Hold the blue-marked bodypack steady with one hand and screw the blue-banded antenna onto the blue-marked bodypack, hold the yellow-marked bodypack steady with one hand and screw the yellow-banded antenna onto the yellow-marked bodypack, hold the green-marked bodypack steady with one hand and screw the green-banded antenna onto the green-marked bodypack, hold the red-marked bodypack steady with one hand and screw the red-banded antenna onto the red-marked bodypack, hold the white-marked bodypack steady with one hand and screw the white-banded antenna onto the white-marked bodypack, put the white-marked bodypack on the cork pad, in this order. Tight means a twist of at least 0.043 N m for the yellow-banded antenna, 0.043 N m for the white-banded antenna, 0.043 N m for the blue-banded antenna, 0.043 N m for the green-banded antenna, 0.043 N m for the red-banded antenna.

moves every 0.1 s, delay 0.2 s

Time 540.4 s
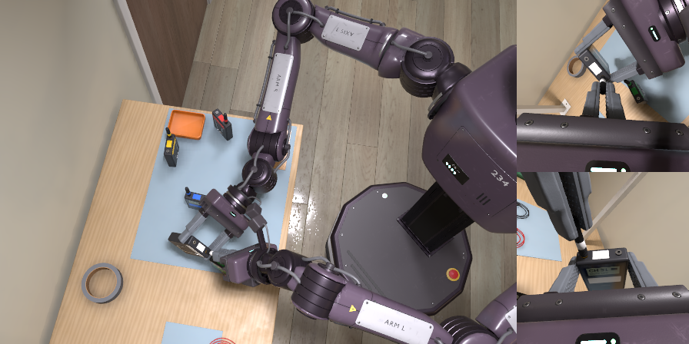C568 R462767314433523430439428534064e521722435 L477760310434569529575558532008e591726262

L502499500464538515500
L502499500464538516500
L502499500464537516500
L502499500464537516500
L502499499464538515500
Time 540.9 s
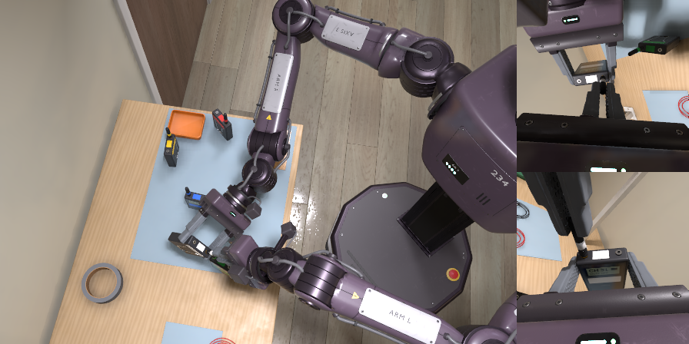C568 R463767315433523430439428534064e521722435 L477760310434569529543566438008e591713259

L502499499464538515500
L502499500464538516500
L502499500464538516500
L502499500464537516500
L502499500464537516500
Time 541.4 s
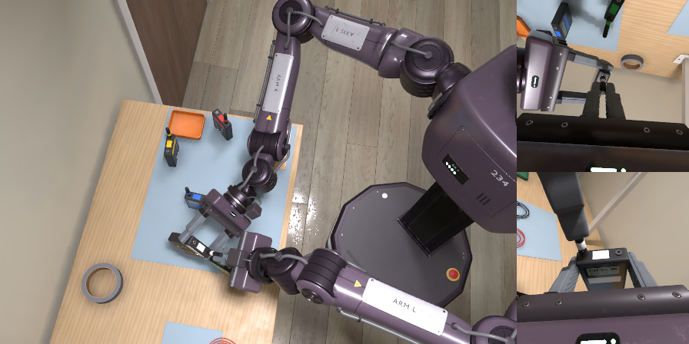C568 R463767314433523430439428534064e521722435 L477760310434569529468508406008e592701260

L502499499464538515500
L502499499464538515500
L502499499464538516500
L502499500464538516500e497479520
L502499500464537515512
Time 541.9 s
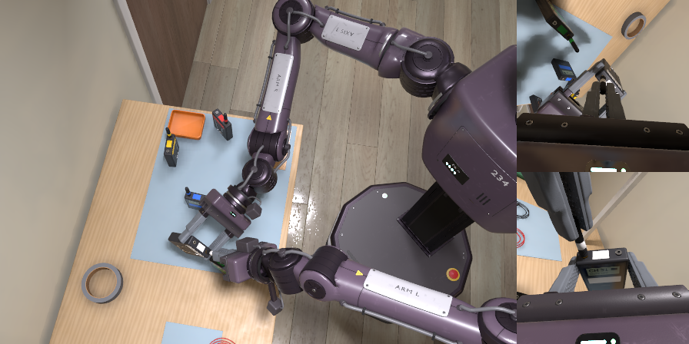C568 R463767314433523430439428534064e521722435 L477760310434569529425442467008e592689265

L502498500463537515500
L502499499466535515500
L502499499479521509500
L502499500496504502500
L502499500515485493500
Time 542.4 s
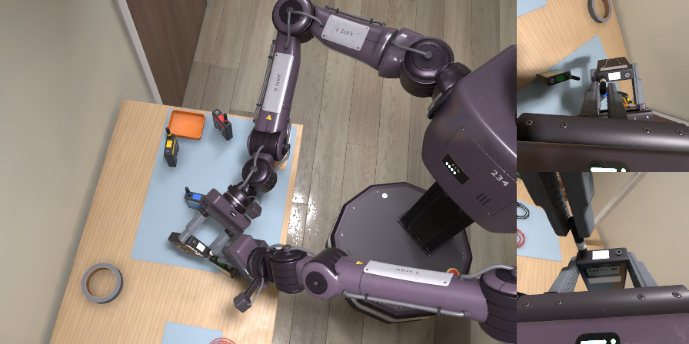C568 R462767315433523430439428535064e521722435 L477760310434569529456433560019e591678275

L502499500530469487500
L502499499535462485500
L502499499536461485500
L501499500537462485500
L501499500537462484500
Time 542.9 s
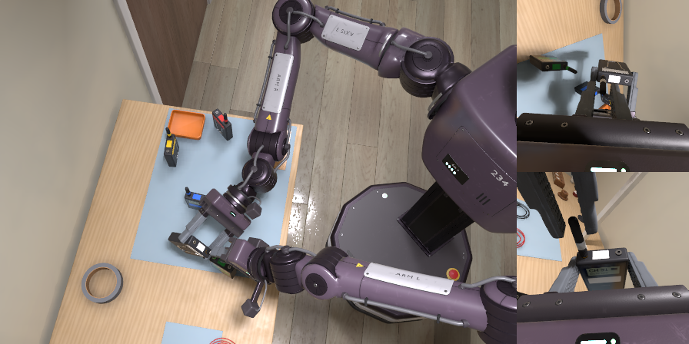C568 R463767314433523430439428534064e521722435 L477760310434570528433429520020e592682270

L502499500536462484500
L502499500536462485500
L502499500536461485500
L502499499536461485500
L502499500536462485500
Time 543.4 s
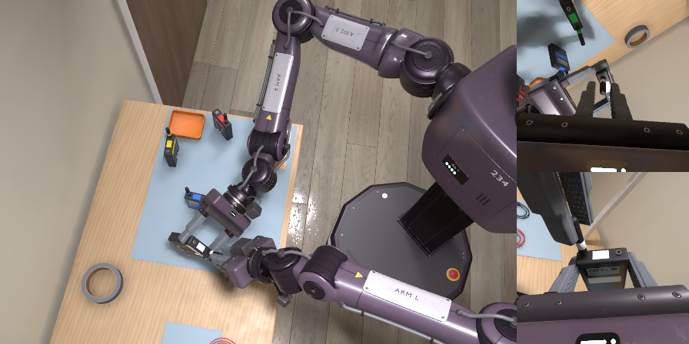C568 R463767315433523430439428534064e521722435 L477760310434570529437470428020e592694262

L502499500536462485500
L501499501537462485500
L501499500537462484500
L502499500536462484500
L502499501536462485500
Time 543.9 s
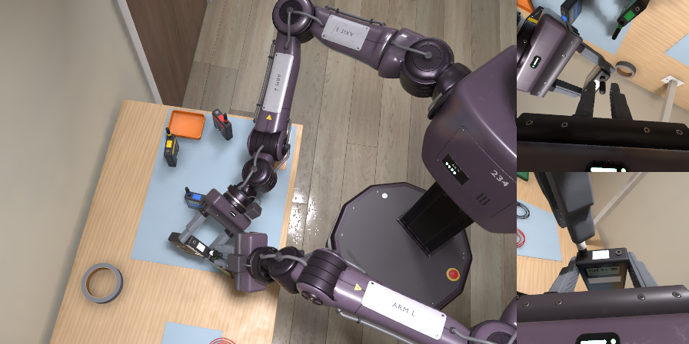C568 R463767315433523430439428534064e521722435 L477760310434569528506542410020e592708259

L502499500536462485500
L502499500536462484500e497517506
L502499500536462484500
L501499500536462485500
L502500500536461485500
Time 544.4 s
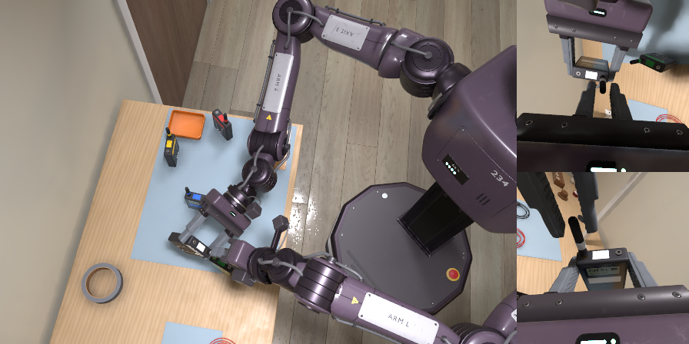C568 R463767314433523430439428534064e521722435 L477760310434570529568571483020e591720260

L502499500537461484493
L502499500537462484500
L502499500534465486500
L502499500521478491500
hold
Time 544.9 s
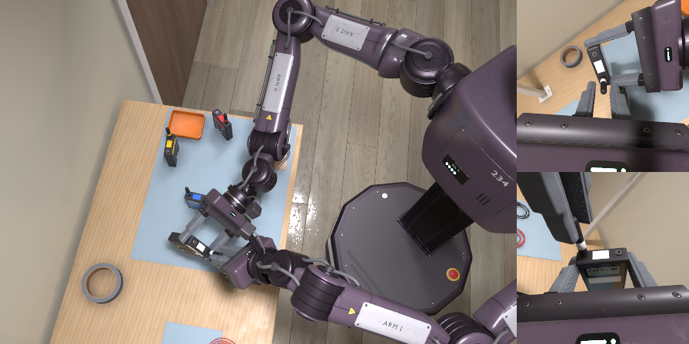C568 R463767315433523430439428534064e521722435 L477760310434570529561527574020e590731264

L501499500500499500495
hold
L502499500500500501497
L502499500
hold
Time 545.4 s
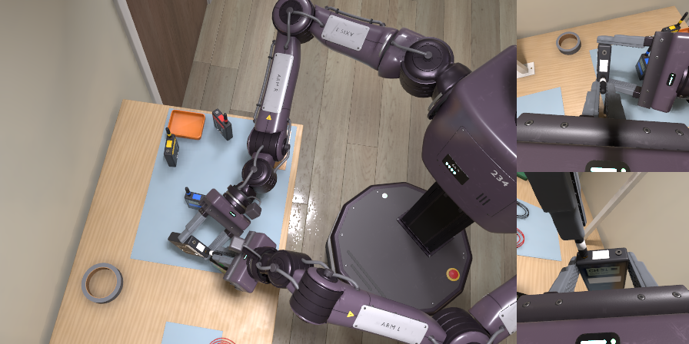C568 R462767315433523430439428535064e521722435 L477760310434570528546508588009e590734266

hold
L501499500484517507500
L501499500469533513500
L502498500464538516500
L502498500464538516500
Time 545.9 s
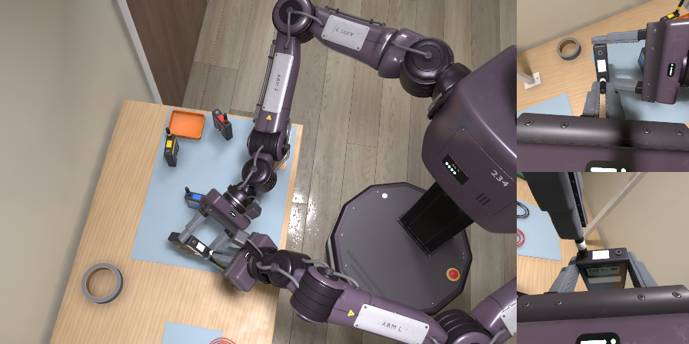C568 R462767315433523430439428535064e521722435 L477760310434570528560525576008e590733265

L502498500464538516500
L502499500464538516500
L502499500463538516500
L502499500463538516500
L502499500464539516500e499473498
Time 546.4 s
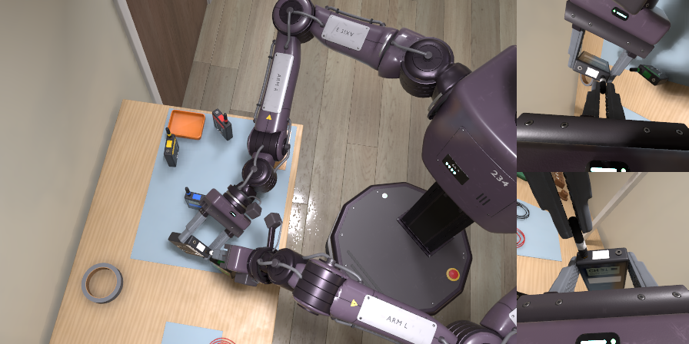C568 R463767315433523430439428534064e521722435 L477760310434569529569571487008e591722260

L502499500464539516500
L502499500463538516500
L502499500463537516500
L502499500464538516500
L502499500464538515500
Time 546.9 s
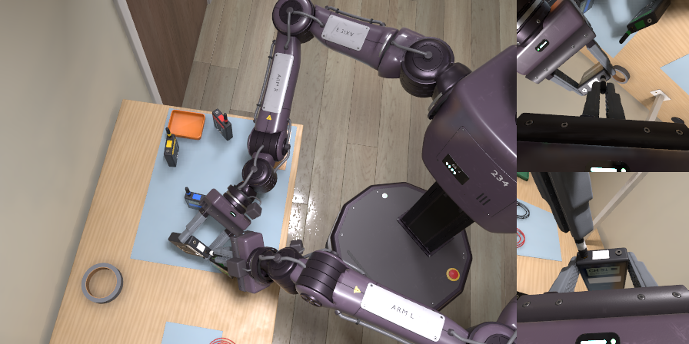C568 R463767314433523430439428534064e521722435 L477760310434569529508544411008e592708259

L502499499463538515500
L502499499463538516500
L502499499464538516500
L502499500464538516500
L502499500463539516500
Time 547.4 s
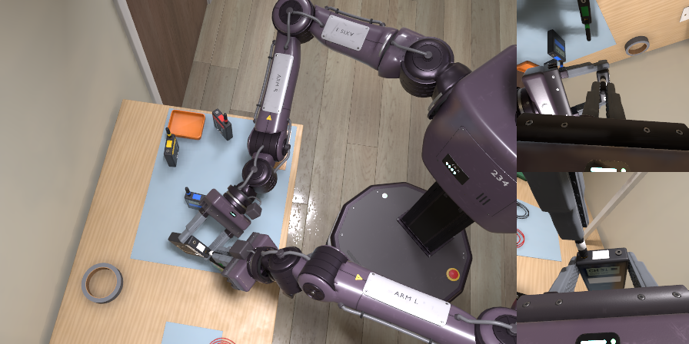C568 R462767314433523430439428535064e521722435 L477760310434570528439473425008e592696262

L502499500463539516500
L502499500464538516500
L502499500464538515518
L502499500463538515500
L502499500466536515500
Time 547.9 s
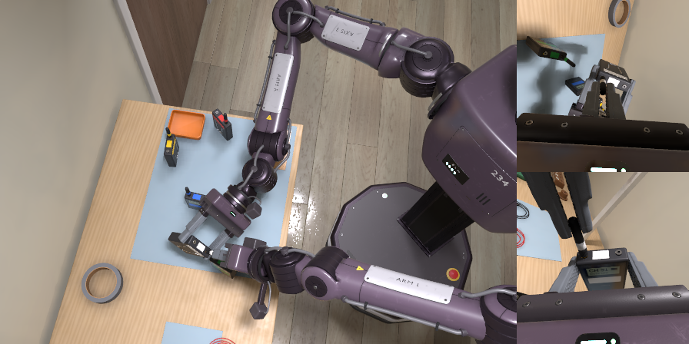C568 R463767315433523430439428535064e521722435 L477760310434569529432428516009e592684268

L502499500479522509500
L502499499493507503500
hold
hold
hold
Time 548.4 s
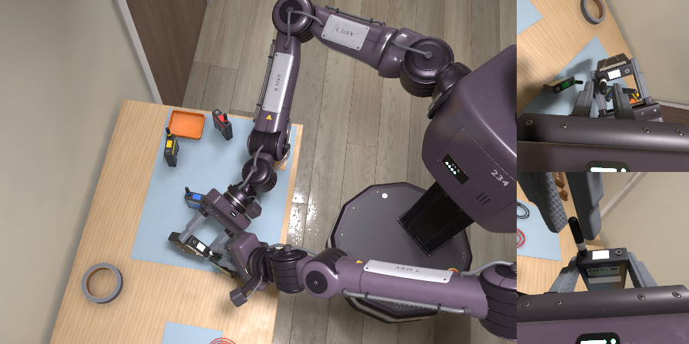C568 R463767315433523430439428534064e521722435 L477760310434570528462436567027e591678276

L501499500500500500500
hold
L502499500
hold
L503497499
L507493498
R501499501 L511489496
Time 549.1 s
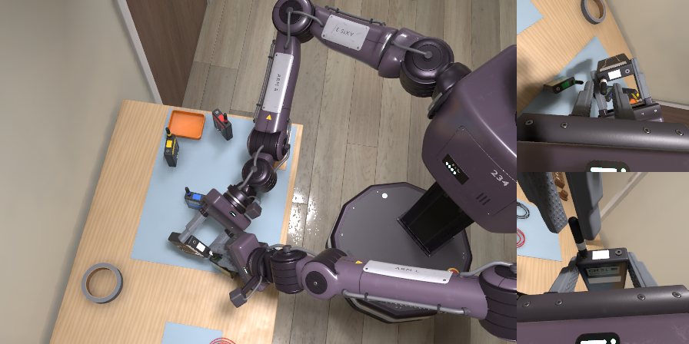C568 R463767315433523430439428534064e521722435 L477760310434570528461436567027e591678276

R499503504 L514486495
R498509510499501498500 L514487495
R507514525496503494500 L509492497
R517516541494505491500
R524516548493506489500
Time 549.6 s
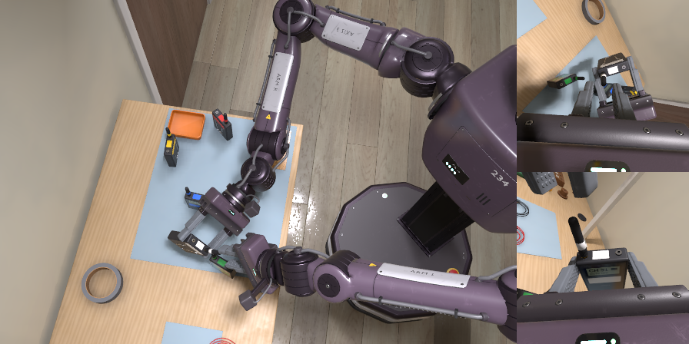C568 R462769317433524430438429535064e522723436 L482755308434569528462436567027e596673273

R527514547492506489500
R528514546492506489500
R528515546493507489500
R528515545493507489500 L501499499
R528515545492507489500
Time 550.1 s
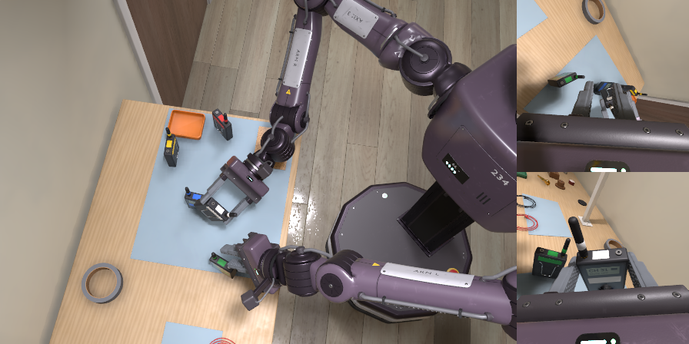C568 R474778341431528434431449551064e535719452 L483755308434570528461436567027e596672273

R528515546492507490500
R529516546492507490500e521486514
R528516545492507490500e520488511
R528516545492508490500
R528518545493508490500
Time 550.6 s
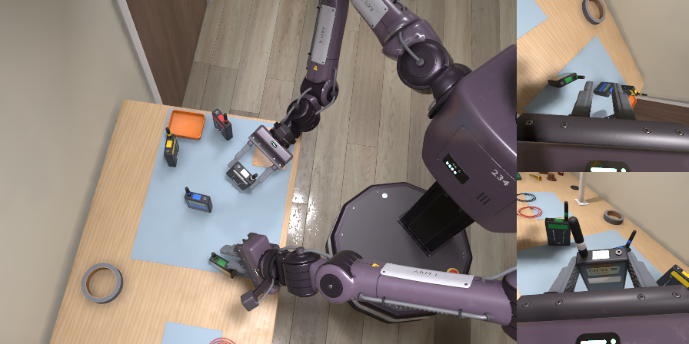C568 R489787367429534439430472566064e548710461 L482755308434570528461436567027e596672273

R527520544493507491500e499490499
R525522540493507491500e489497494
R522523534494506493500e483506492
R514521520496504496500
R506519507
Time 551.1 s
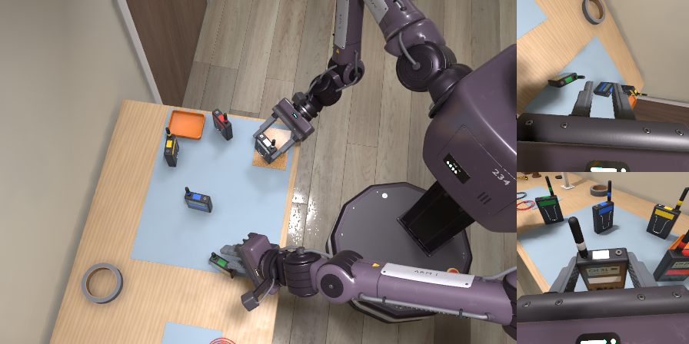C568 R503798391427539444437495578064e551704463 L482755308434570528461436567027e596672273

R502513501
R502507500500500500518
hold
hold
hold
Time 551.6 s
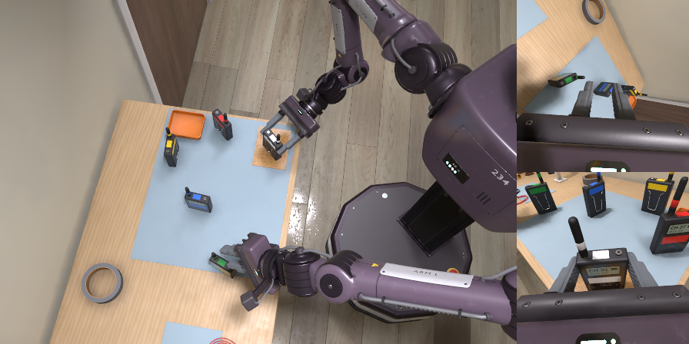C568 R507806397427540445440501580064e545711460 L482755308434570528461436567027e596672273

hold
hold
hold
hold
R504496502
R507491504
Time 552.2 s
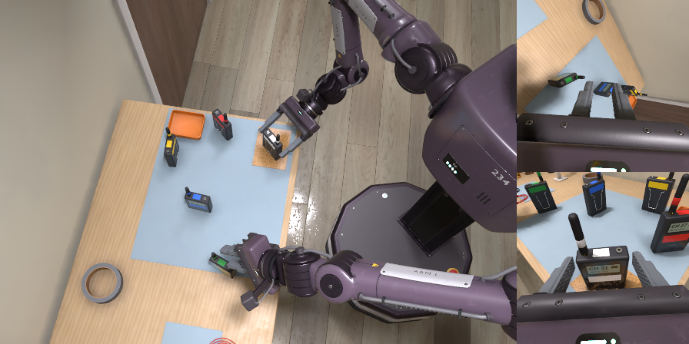C568 R507807397427540445440501580082e545711460 L482755308434570528461436567027e596672273

R512483508
R517475511
R519466513
R519459513500500500500
R517455511
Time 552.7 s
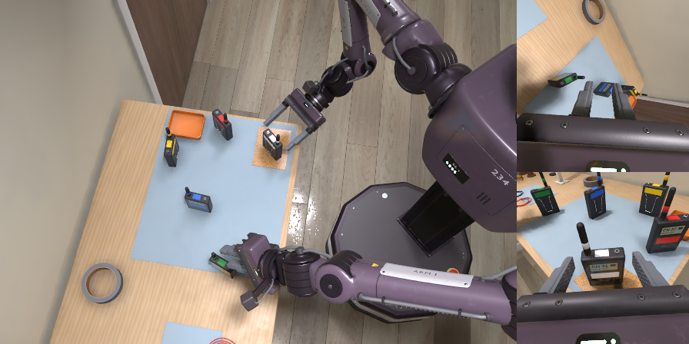C568 R511800400427540445440500580082e549704462 L482755308434570528461436567027e596672273

R514455509
R510466506
R506478503
R503490502
hold
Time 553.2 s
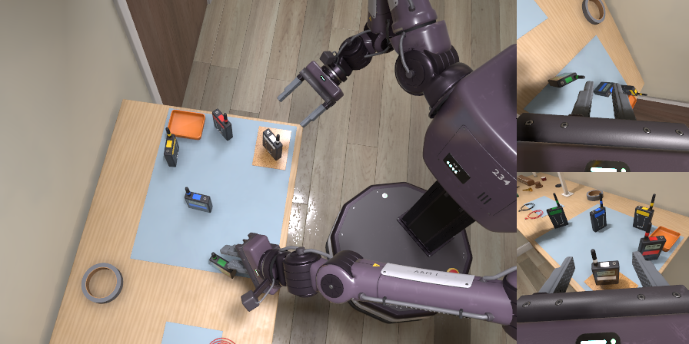C568 R519778406427541445440500580082e562678459 L483755308434570528461436567027e596673273

hold
L502499500
hold
hold
R501499499
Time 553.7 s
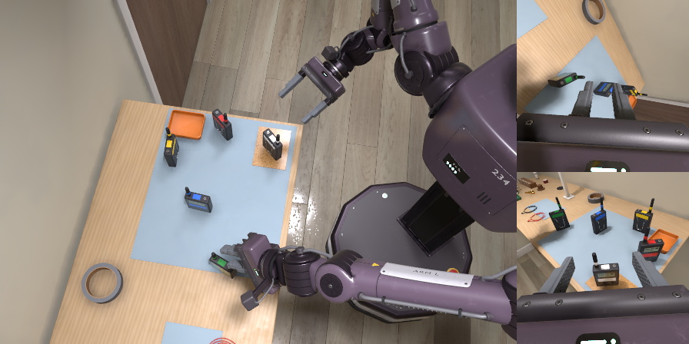C568 R520776407427540445440501580082e563676458 L482755308434570528461436567027e596673273

hold
hold
hold
R502499500
hold
hold
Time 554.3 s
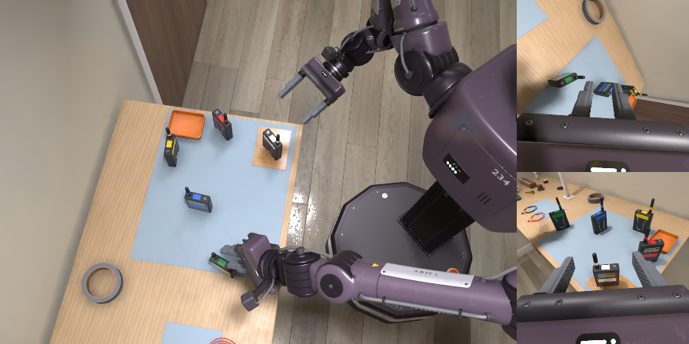C568 R519776406427540445440501580082e563676458 L482755308434570528461436567027e596673273

hold
hold
hold
hold
